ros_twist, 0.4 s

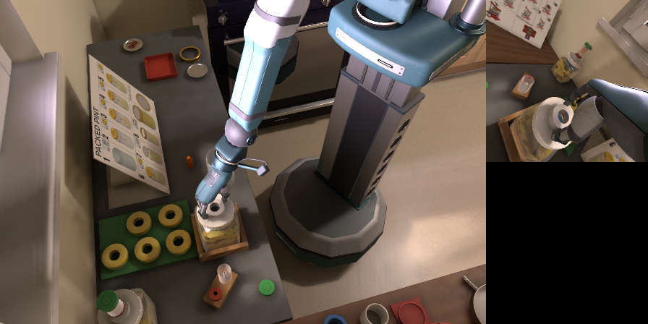R 638 19 953, 0 0 -100, 100 1 0, 35, tips 12 12 125, 19 79 126, 6 44 69. Base. Camera 869 432 1828, -36 -44 -82, -76 65 -2

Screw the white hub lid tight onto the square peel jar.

twist: {linear: {x: 0.000, y: 0.000, z: 0.000}, angular: {x: 0.00, y: 0.00, z: 0.00}}
gripper: {position: 0.013}
thumb: {thumb_x: -0.015, thumb_y: 0.037, thumb_z: -0.002}
index: {index_x: 0.017, index_y: -0.035, index_z: -0.003}
middle: {middle_x: 0.000, middle_y: 0.000, middle_z: 0.000}
cmd_vel: {linear: {x: 0.000, y: 0.000}, angular: {z: 0.000}}
